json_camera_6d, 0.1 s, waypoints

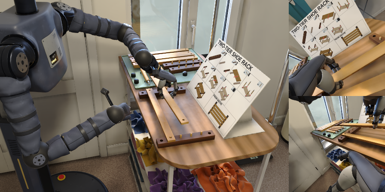R -141 78 1339, -50 28 82, 75 -33 58, 96, tips 15 -12 123, 21 106 124, 4 106 125, -13 107 122, -28 104 102. L 106 -2 1317, 2 86 51, -95 17 -24, 28, tips 15 -24 124, 24 -67 126, 6 -67 125, -10 -42 56, -22 -42 51. Base. Camera 806, -1 -84 -55
{"right": {"position": [-0.141, 0.078, 1.339], "rotation": [-0.433, -0.900, 0.040, 0.747, -0.334, 0.575], "gripper": 0.096, "thumb": [0.015, -0.012, 0.123], "index": [0.021, 0.106, 0.124], "middle": [0.004, 0.106, 0.125], "ring": [-0.013, 0.107, 0.122], "little": [-0.028, 0.104, 0.102]}, "left": {"position": [0.106, -0.002, 1.317], "rotation": [0.298, 0.485, -0.822, -0.954, 0.174, -0.244], "gripper": 0.028, "thumb": [0.015, -0.024, 0.124], "index": [0.024, -0.067, 0.126], "middle": [0.006, -0.067, 0.125], "ring": [-0.010, -0.042, 0.056], "little": [-0.022, -0.042, 0.051]}, "base": [0.000, 0.000, 0.000]}

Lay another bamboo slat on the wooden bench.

{"right": {"position": [-0.142, 0.078, 1.340], "rotation": [-0.433, -0.901, 0.039, 0.747, -0.334, 0.575], "gripper": 0.096, "thumb": [0.015, -0.012, 0.123], "index": [0.021, 0.106, 0.124], "middle": [0.004, 0.106, 0.125], "ring": [-0.013, 0.107, 0.122], "little": [-0.028, 0.104, 0.102]}, "left": {"position": [0.103, 0.013, 1.302], "rotation": [0.323, 0.477, -0.818, -0.946, 0.187, -0.265], "gripper": 0.014, "thumb": [0.016, -0.034, 0.123], "index": [0.023, -0.063, 0.125], "middle": [0.006, -0.064, 0.124], "ring": [-0.010, -0.042, 0.056], "little": [-0.021, -0.041, 0.052]}, "base": [0.000, 0.000, 0.000]}
